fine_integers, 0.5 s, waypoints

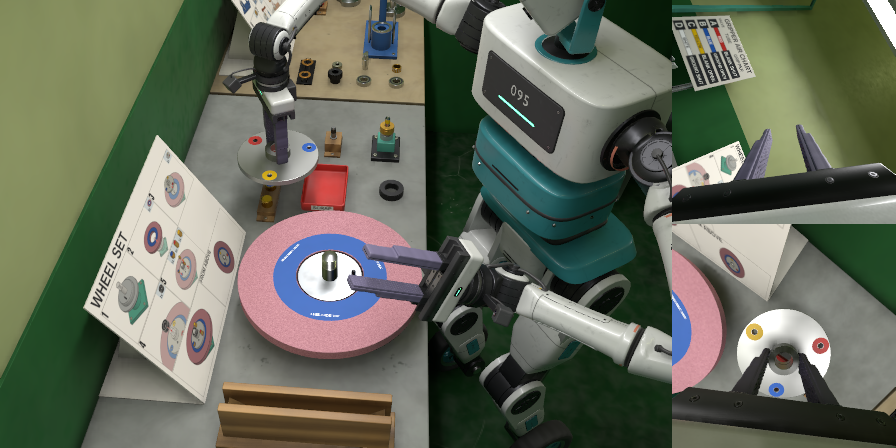R 468 -344 160, 0 0 -100, -8 -100 0, 53. L 551 182 361, 88 -23 43, -45 -4 89, 45. Base. Camera 881 729 1102, -32 -62 -71, -89 46 1
46763,-34444,16039,31373,-1241,-56,5284,55059,18170,36107,10264,6735,13025,4507,0,0,0

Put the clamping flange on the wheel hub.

47967,-21680,19616,29711,-10140,-50,4288,54885,18278,36175,10244,6722,13022,4507,-2,-1,-1
